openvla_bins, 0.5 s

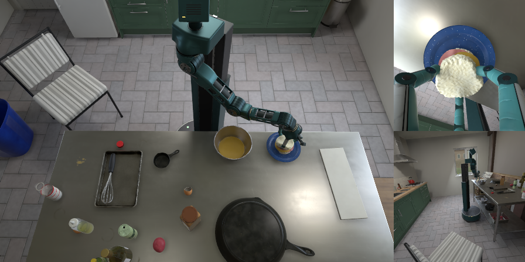R 507 55 1478, 2 48 88, -100 -1 3, 75, tips 0 -50 152, 38 22 153, -38 22 153. Base. Camera 2306, -2 -48 -88

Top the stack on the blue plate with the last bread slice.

129 135 140 127 128 128 122 128 128 128 128 128 128 128 128 128 128 128 128
